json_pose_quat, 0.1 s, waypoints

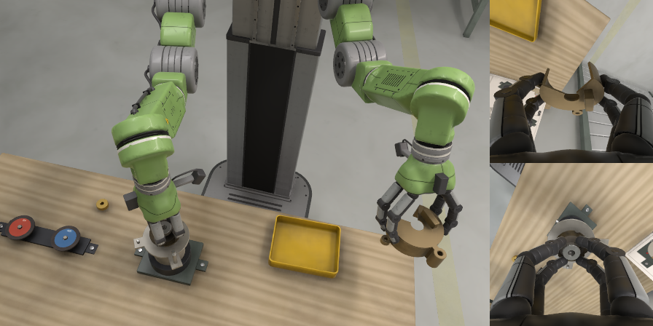R 577 -82 141, 0 1 -100, 76 65 0, 13, tips 18 -14 146, 18 14 147, -18 15 146, -18 -14 147. L 483 378 197, 34 15 -93, -43 90 -1, 80, tips 18 49 146, 18 -47 147, -18 -47 147, -18 49 147. Base. Camera 941 148 859, -61 -13 -78, -25 97 3
{"right": {"position": [0.577, -0.082, 0.141], "rotation": [0.001, -0.416, -0.909, -0.003], "gripper": 0.013, "thumb": [0.018, -0.014, 0.146], "index": [0.018, 0.014, 0.147], "middle": [-0.018, 0.015, 0.146], "ring": [-0.018, -0.014, 0.147]}, "left": {"position": [0.483, 0.378, 0.197], "rotation": [0.186, -0.218, 0.957, 0.038], "gripper": 0.080, "thumb": [0.018, 0.049, 0.146], "index": [0.018, -0.047, 0.147], "middle": [-0.018, -0.047, 0.147], "ring": [-0.018, 0.049, 0.147]}, "base": [0.000, 0.000, 0.000]}

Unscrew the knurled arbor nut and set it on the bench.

{"right": {"position": [0.577, -0.082, 0.140], "rotation": [0.000, -0.712, -0.702, -0.002], "index": [0.018, 0.016, 0.147], "ring": [-0.018, -0.016, 0.147]}, "left": {"position": [0.483, 0.377, 0.197], "rotation": [0.187, -0.217, 0.957, 0.038], "gripper": 0.065, "thumb": [0.017, 0.018, 0.141], "index": [0.023, 0.004, 0.133], "middle": [-0.013, 0.004, 0.133], "ring": [-0.013, -0.004, 0.132]}, "base": [0.000, 0.001, 0.000]}
